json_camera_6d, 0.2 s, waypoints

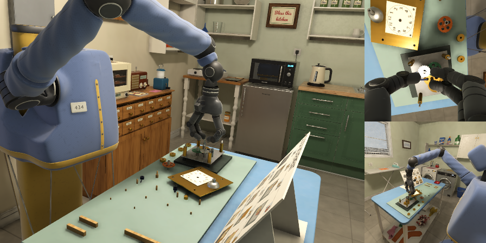R 87 72 1128, -9 96 27, -75 -24 61, 18, tips 0 -21 158, 15 19 160, -15 19 160. Base. Camera 472, 8 -96 -26
{"arm": {"position": [0.087, 0.072, 1.128], "rotation": [-0.652, 0.145, -0.744, -0.752, -0.242, 0.613], "gripper": 0.018, "thumb": [0.000, -0.021, 0.158], "index": [0.015, 0.019, 0.160], "middle": [-0.015, 0.019, 0.160]}, "base": [0.000, 0.000, 0.000]}

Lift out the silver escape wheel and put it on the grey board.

{"arm": {"position": [0.087, 0.076, 1.128], "rotation": [-0.653, 0.147, -0.743, -0.753, -0.234, 0.615], "gripper": 0.018, "thumb": [0.000, -0.021, 0.159], "index": [0.015, 0.020, 0.160], "middle": [-0.015, 0.020, 0.160]}, "base": [0.000, 0.000, 0.000]}
